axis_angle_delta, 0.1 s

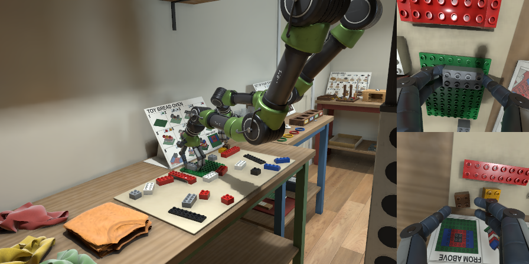R 684 -269 866, -1 2 -100, -23 97 2, 39, tips 0 -29 145, 12 27 147, -12 27 147. L 634 62 836, -3 0 -100, 100 -3 -3, 58, tips 0 37 145, 12 -38 146, -12 -38 146. Base. Camera -192 996 1317, 62 -74 -26, -77 -63 -4

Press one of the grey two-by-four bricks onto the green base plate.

right position: 0.0 0.0 0.0; gripper: 3.9; thumb: 0.0 0.0 0.1; index: 0.0 0.0 0.0; middle: 0.0 0.0 0.0
left position: 0.0 0.0 -0.3; gripper: 4.3; thumb: 0.0 -1.6 -0.3; index: 0.0 1.5 -0.2; middle: 0.0 1.5 -0.2
base: 0.0 0.0 0.0
